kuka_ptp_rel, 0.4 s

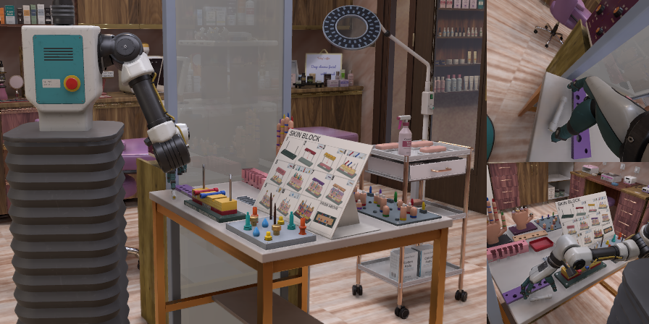R joints -22 23 120 18 -59 7, 340 -298 51, 0 1 -100, 99 10 0, 96, tips 15 -12 123, 24 106 124, 7 106 126, -10 40 66, -22 39 60. Torso joints 438. Base. Camera -2044 -404 588, 98 -6 -19, -6 -100 0

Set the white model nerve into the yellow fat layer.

PTP_REL {A1 -0.15, A2 -0.04, A3 -0.02, A4 -0.83, A5 0.03, A6 0.99}
